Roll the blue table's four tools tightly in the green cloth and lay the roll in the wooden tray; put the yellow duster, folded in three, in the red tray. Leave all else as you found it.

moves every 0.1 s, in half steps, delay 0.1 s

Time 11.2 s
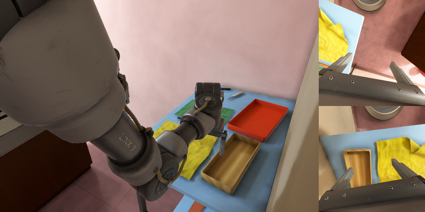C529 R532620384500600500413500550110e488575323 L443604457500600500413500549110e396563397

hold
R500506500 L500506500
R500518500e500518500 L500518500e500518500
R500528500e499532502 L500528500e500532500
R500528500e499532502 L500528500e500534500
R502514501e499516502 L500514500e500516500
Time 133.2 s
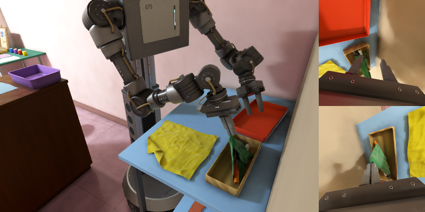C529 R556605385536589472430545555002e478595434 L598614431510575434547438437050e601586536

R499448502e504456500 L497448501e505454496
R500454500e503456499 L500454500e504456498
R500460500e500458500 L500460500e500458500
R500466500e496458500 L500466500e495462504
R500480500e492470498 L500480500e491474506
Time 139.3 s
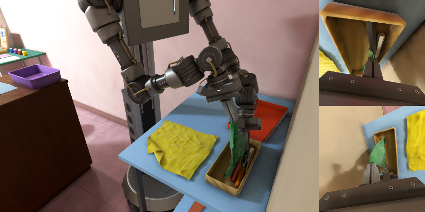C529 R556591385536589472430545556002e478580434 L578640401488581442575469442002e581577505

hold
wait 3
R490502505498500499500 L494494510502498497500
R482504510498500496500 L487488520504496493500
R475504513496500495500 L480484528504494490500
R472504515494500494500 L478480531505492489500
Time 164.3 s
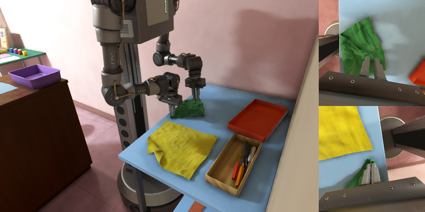C529 R510649489500600500420500560002e442590452 L547638512507599492580490440028e501589578

L495504497500500500534
L495502497
L495502497
hold
hold
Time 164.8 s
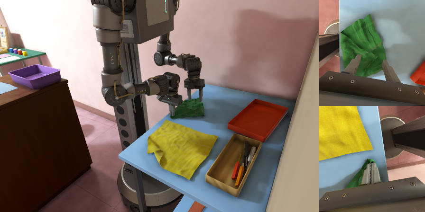C529 R510649489500600500420500560002e442590452 L546638511507599492580490440062e502589579

hold
L499506490503516502478
L497512482507532504500
L499514476509542505500
L500516474510544504500
L499514476510540504500
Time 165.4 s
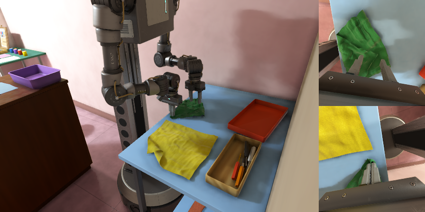C529 R510649489500600500420500560002e442590452 L545640508503600495567494426042e502590572

L499514483507534504500
L499518490505520503500
L499526497502506501500
L500530500
L502530501
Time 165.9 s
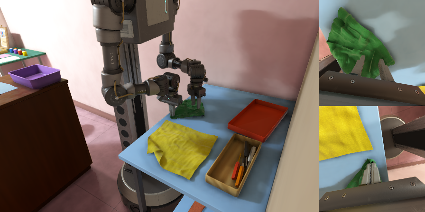C529 R510649489500600500420500560002e442590452 L545646504500600500547500412040e507590567

L500526500
L499522502500500500490
L498512503
L496504507500500500480
L493502507
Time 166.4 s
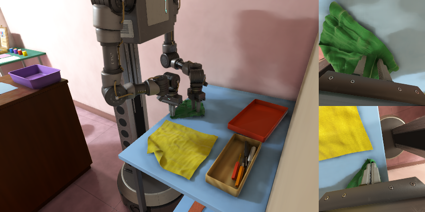C529 R510649489500600500420500560002e442590452 L545651504500600501547500412030e512591570

L495502509498500499490
L495502509
L495502509499500502495
L496502507500500500495
L497502505500500500500
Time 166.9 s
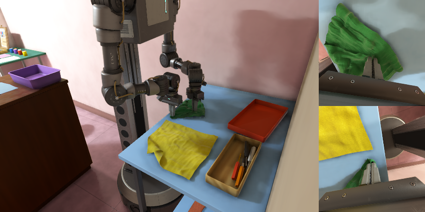C529 R510649489500600500420500560002e442590452 L544651506500600500547500412003e511591572

hold
hold
hold
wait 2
R514484492500500496500 L509484505497476498500
R527466483502500492500 L515464509493452496500
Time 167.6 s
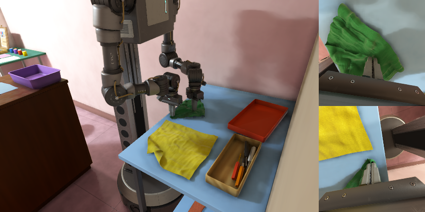C529 R510649489500600500420500560002e442590452 L543651507500600500547500412003e510591573

R535456477503500488500 L523450509491442495500
R541454476501500487500 L526442507490444494500
R548454468499500486500 L534440502486464492500
R553450464501500484500 L543436496487486487500
R556448462500500481500 L550436491486498484500
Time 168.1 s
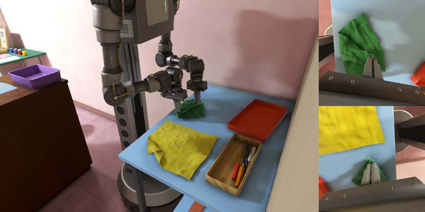C529 R521637482512599501420509560002e443590453 L551637508508599490580488441003e503590575

R557446460500500481500 L553436486484500483500
R561442455498500480500 L556436481484500483500
R562440453495500481500 L560434476485500482500
R564438453494502480500 L561436469487500483500
R565438451494502480500 L564436464487500483500
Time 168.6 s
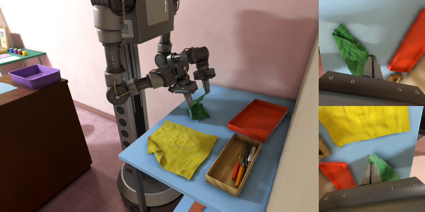C529 R537621471530595501423524559002e449591455 L565620503523595477576468444003e505590568

R564436450494502480500 L564436464487498483500
R563436452494502480500 L562436463487498483500
R560434452492502479500 L560436464489500484500
R556436455493502481500 L559436466489500484500
R554434454492502483500 L557436465490498487500
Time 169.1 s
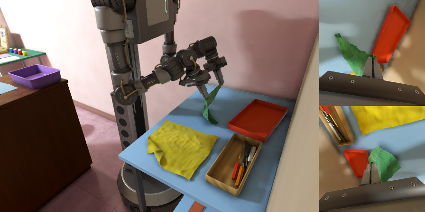C529 R552606461546589496429539559002e458591453 L579605494534588467571453448003e514590561

R552434457492502483500 L553438467490498487500
R548436459492502486500 L548438468491500488500
R544440463494502487500 L544442471491500488500
R540442466494502487500 L543446472493498489500
R539448468493502489500 L539450475493498489500
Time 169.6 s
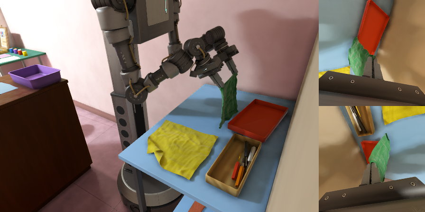C529 R567588450560580491437553557002e472589452 L593587484545579459565439454003e526588549

R534452472493502489500 L535456477494500491500
R527460475495502490500 L529464480495500492500
R515476483 L516478489
hold
hold
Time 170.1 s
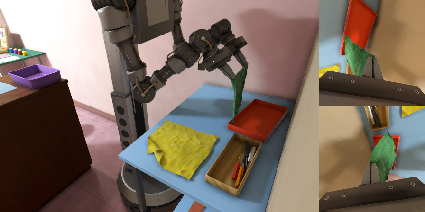C529 R574578444566574488442560556002e479587450 L600578479549575456561434457003e532586545

hold
hold
hold
R499502497
hold
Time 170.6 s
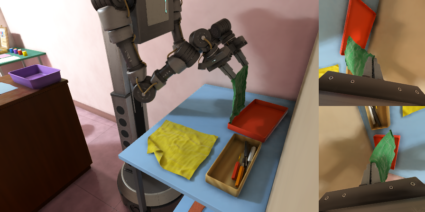C529 R574578444566574488442560556002e479587450 L600578479549575456561434457003e532586545

hold
hold
hold
hold
hold
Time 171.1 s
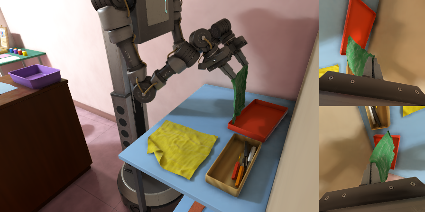C529 R574578444566574488442560556002e479587450 L600578479549575456561434457003e532586545

hold
hold
hold
hold
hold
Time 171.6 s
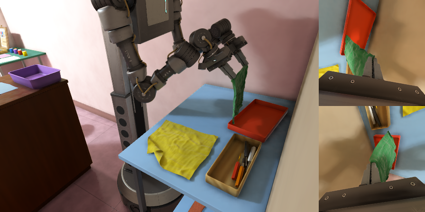C529 R574578444566574488442560556002e479587450 L600578479550575456561434457003e532586545

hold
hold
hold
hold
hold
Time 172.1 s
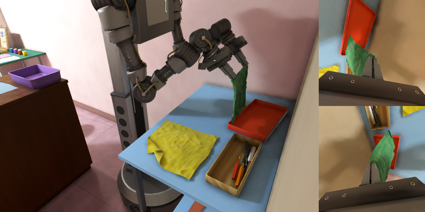C529 R574578444566574488442560556002e479587450 L600578479550575456561434457003e532586545

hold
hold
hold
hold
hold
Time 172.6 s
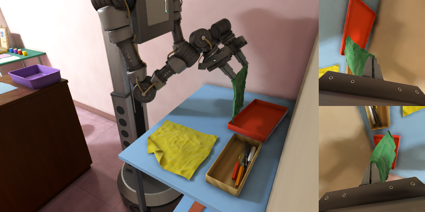C529 R574578444566574488442560556002e479587450 L600578479550575456561434457003e532586545

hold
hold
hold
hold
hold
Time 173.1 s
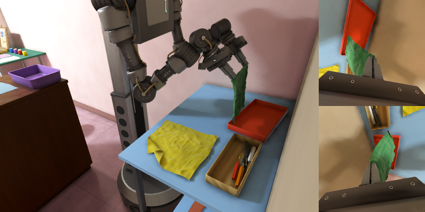C529 R574578444566574488442560556002e479587450 L600578479550575456561434457003e532586545

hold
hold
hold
R488516504500500504500 L492516509502500501500
R478532512500500507500 L482530517504500505500
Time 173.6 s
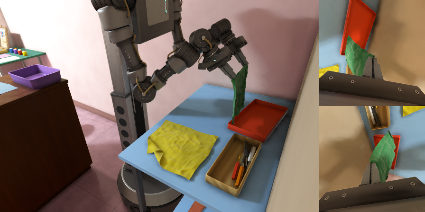C529 R573579445565575488442559556002e478587450 L600579480549575456561434457003e532586546

R470540519502500508500 L475540525506498506500
R466544521503500511500 L472544527507498507500
R464550525504500512500 L468550529509500508500
R464554525503500514500 L467552531509500508500
R458556526505500515500 L463556534510500511500
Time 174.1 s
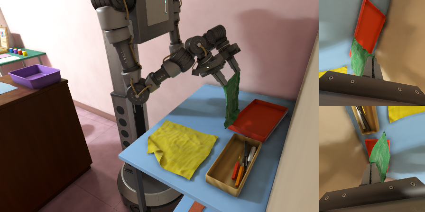C529 R565590451559580491437553557002e469589450 L592590486544580460566441453003e524589553

R456556529506500518500 L460558534512500512500
R452558532505500519500 L456558537513500513500e459506524
R449560534505500519500 L454558540513500513500
R445562536505500519500 L450560542514498516500
R445560536504500521500 L449560541514500516500
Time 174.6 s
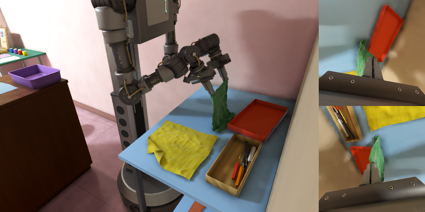C529 R555604459548588496430541559002e462590453 L581604494535588467571452448003e515590558

R445560536504500521500 L449560541515500514500
R444562538505500522500 L448562543515500514500
R444562538505500522500 L448562546515500514500
R443562540502500523500 L447560545514500516500
R441560539501498522500 L447560545516500517500
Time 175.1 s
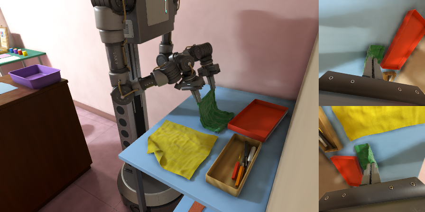C529 R541619469532595500424526560002e452591455 L568619504523595478576468444003e506590567

R442560537502498523500 L448560543517500515500
R442558537502500523500 L448558543517500515500
R444556538499500521500 L448556546516500517500
R445554536500500519500 L449554544516500517500
R447552533500500519500 L450550540515500514500
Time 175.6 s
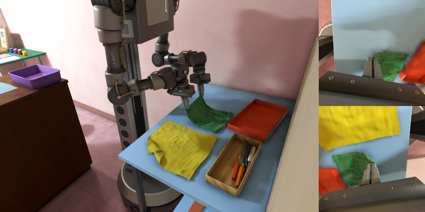C529 R528633479516599501421512560002e447591455 L554633515509599489579486441003e498589575

R447548533498500518500 L453546539514500511500
R450544532498500515500 L455544538511500509500
R453540530497500512500 L459540536509500505500
R454538528498500511500 L460538534507500504500
R459534524499500509500 L464532532
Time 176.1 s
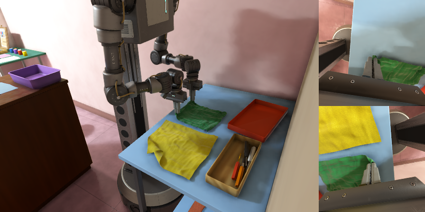C529 R516644488504600501420503560002e444590454 L542644523501600498580498440003e496588583

R464528520499500509500 L469528528503500502500
R475518510 L481518519
L494508510
hold
hold
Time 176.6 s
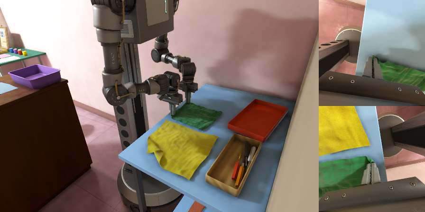C529 R510649492501600501420500560002e443590453 L537649527500600499580499440003e497586591

R495506497496500502516 L500504504502500501515
R495508497
L501504506
R497498498500500500500 L501498503
R501476498502500497500 L501476498
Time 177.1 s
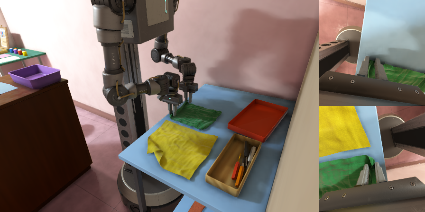C529 R510649491500600500420500560018e444590452 L537649528500600500580500440018e497586591

R509454494502500492508 L505454491499500497508
R529446476503500488500 L526446474
R553452455501500487500 L551452452498500496500
R573470442 L570470433497500498500
R583488434498500496500 L578488426497500498500
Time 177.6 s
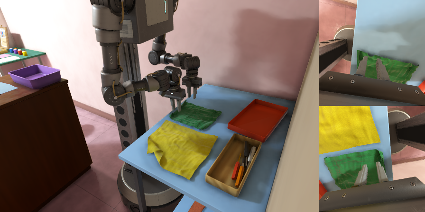C529 R520638483509600502420506560026e443590455 L546638518502600498580497440026e496588576

R585496435497500498500 L578496426498500496500
R583496434497500498500 L577496428498500496500
R581496433 L575494428
R577496437497500501500 L570494433
R563496447 L559496442500500500500
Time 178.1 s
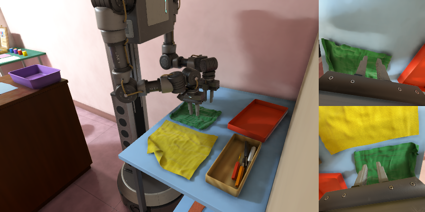C529 R542637466510600500420507560026e460590459 L567637499503600496580495440026e515590558

R547498461 L545498457
R524498480 L523498479500500500500
R508498495498500499500 L506498494
hold
hold
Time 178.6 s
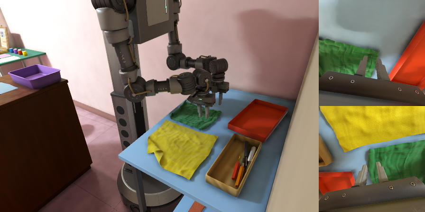C529 R548637461509600500420508560026e466590459 L573637494503600497580496440026e522589553

L500500500
hold
R511500493498496499504 L509500489500494500504
R530498481498490499500 L522498471499480497500
R554498465497484498500 L542496451498466492500
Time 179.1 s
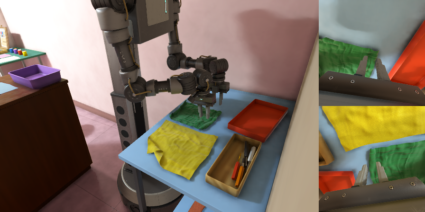C529 R550636460510599499419509558026e467590458 L574636492504600497582495443029e523589552

R578496454495478497500 L558496432497454489500
R589496447493472496500 L566494423496448491500
R590496445496472495500 L566494423496448491500
R589496447496472495500 L556494431496454491500
R588494449494472494500 L545494443496462491500
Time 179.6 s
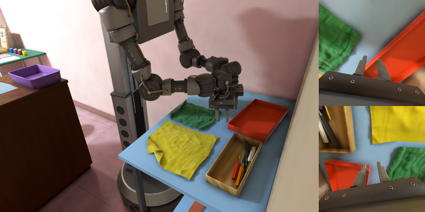C529 R571636447513599498408513538030e485585451 L590636474514599498598486483030e542583543

R578494454493476496500 L529496464497474493500
R561494462495480497500 L512496484
R539496475498486496500 L502498497
R515498491
hold
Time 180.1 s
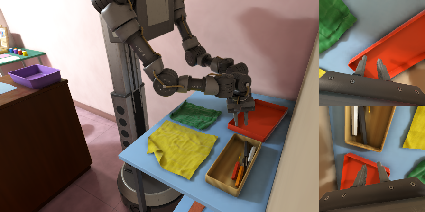C529 R587635437517598497404517520030e502576441 L595635468517598500598483498030e549578536

hold
hold
R500500500
hold
R501498503
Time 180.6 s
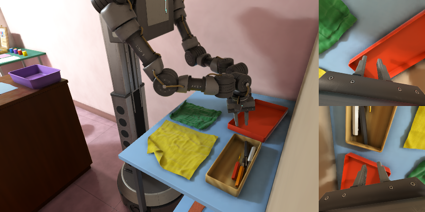C529 R587635438517598497404518520030e502577441 L595635467517598499598483498030e549578536

hold
hold
hold
B501500496
B506500483
B512500466
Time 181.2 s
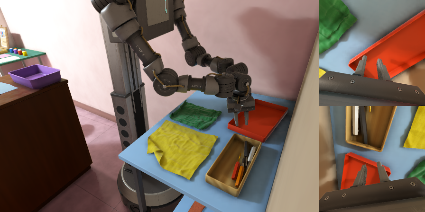C529 R587635437517598496404518521030e501576440 L595635467517598499598483497030e550578534

R500502496 L500502496 B517499449
R500504493 B521499438
L499500494 B523499433
B523499434
B520499440
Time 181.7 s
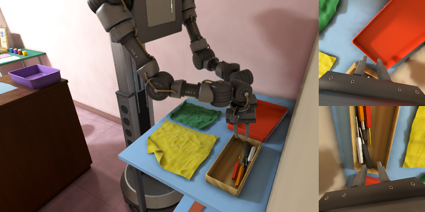C529 R576635409516598493410517540030e492577429 L590635436517598496596483478030e560578511

R499498502 B516499451
B511499467
R501498503 B506500485
L501500506
R503498507
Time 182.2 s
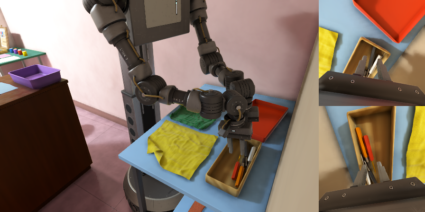C529 R566635392515598491416517551030e487577425 L583635418516598494592483465030e563578498

hold
hold
R499500497 L499500497
R499500497
hold
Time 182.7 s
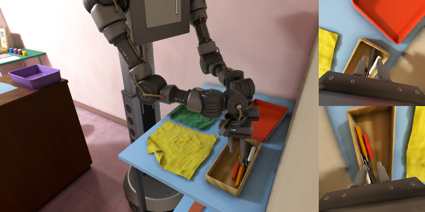C529 R567635393515598491416518551030e487576425 L583635418516598494592483466030e563578499

hold
L500514500500502500492
L502528497502504501500
L503536495501504503500
L506536494501502503500
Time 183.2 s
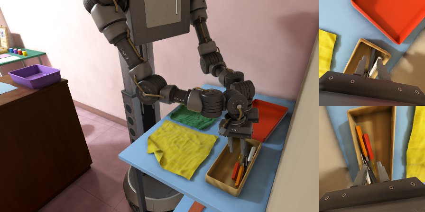C529 R567635393515598491416518551030e487576425 L584638418516599494592483464024e563578498

L507536497
L508532498
L506528499
L503520499
L500512500
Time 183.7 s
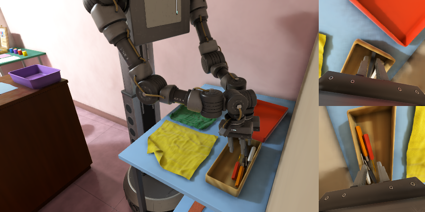C529 R567635393515598491416518551030e487576425 L585647417515599494592484463022e564576495

hold
hold
L500498500500500500478
hold
hold
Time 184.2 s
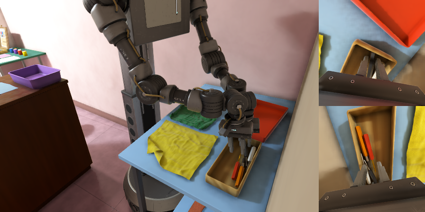C529 R567635393515598491416518551030e487576425 L585648417515599494592484463019e564576495

L498500499
hold
hold
hold
hold
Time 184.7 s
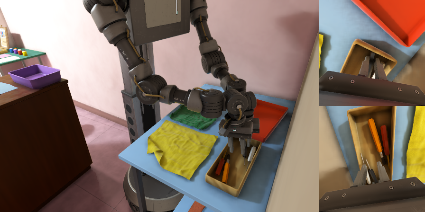C529 R567635393515598491416518551030e487576425 L585648417515599494592484463016e564576495

hold
R486500484501498503493
R469502469501496506500
R456504454505494508500
R450506448506492509500
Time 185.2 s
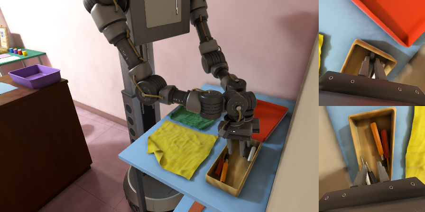C529 R563635389513599492414515549023e486576423 L585648417515599494592484463016e564576495

R447506444504492509500
R451504446504492509500
R457502455505494508500
R467500466503496507500
R482502484
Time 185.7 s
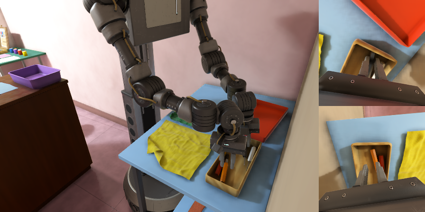C529 R551636376506600497411507544023e485575417 L585648417515599494592484463016e564576495

R494500494
hold
hold
R500518500
R500536500500498500500
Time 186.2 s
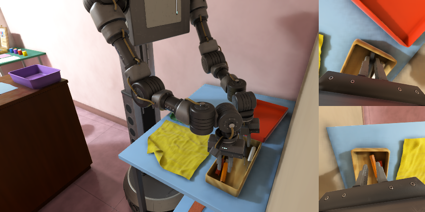C529 R549637374505600498410505544023e484574415 L585648417515599494592484463016e564576495

R498544499
R501542498
R500536500
R500528500
R500516500
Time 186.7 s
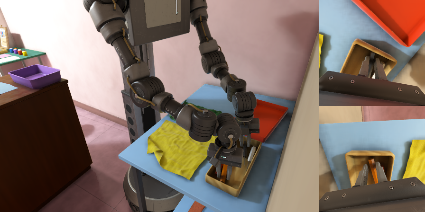C529 R549646374505600498410505543023e484573412 L585648417515599494592484463016e564576495

hold
hold
R500500500500500500477
hold
hold
